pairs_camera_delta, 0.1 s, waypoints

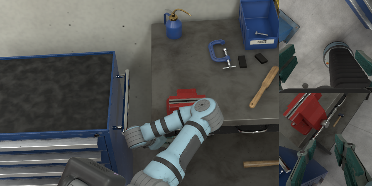R 103 152 1684, 51 5 86, 58 72 -38, 42. L -607 417 1568, 9 68 73, 72 -55 43, 120. Camera 2371, -9 -68 -73

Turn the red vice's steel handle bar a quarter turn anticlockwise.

R: position x=+22 y=+27 z=+26 rotation rx=+9.7 ry=+0.5 rz=+7.3 | L: position x=+0 y=+0 z=-1
